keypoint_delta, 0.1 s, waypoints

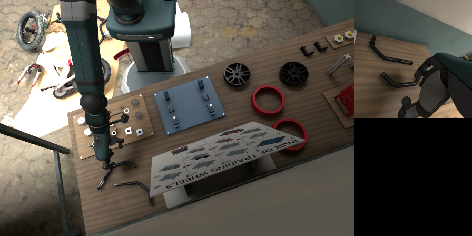R -279 779 142, 22 97 -8, -35 0 -94, 32, tips 16 15 110, 15 80 114, 6 44 74. Base. Camera 825, -7 94 34, 100 7 0

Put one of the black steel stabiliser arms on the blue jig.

R513514490495500486503500513t500508497i502487495m500500501
